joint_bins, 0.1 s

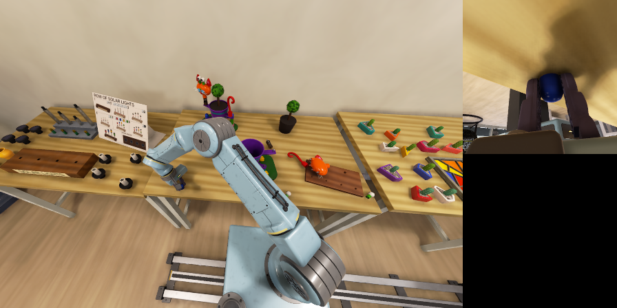R joints -44 61 29 81 -49 76 -1, 333 475 14, -15 -27 -95, 87 -50 1, 22. Torso joints 511. Base. Camera 16 192 693, 63 6 -78, 10 -100 0

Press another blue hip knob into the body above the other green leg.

128 128 128 128 128 128 128 44 128 128 128 128
